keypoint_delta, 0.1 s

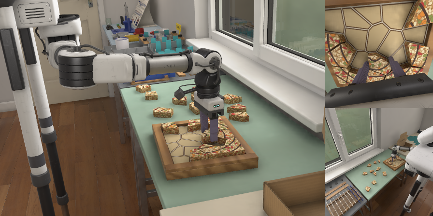R 107 494 1027, 0 100 -1, -31 1 95, 56. Base. Camera 542, -3 37 93, 100 7 0

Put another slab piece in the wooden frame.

R500502500502500494498500506
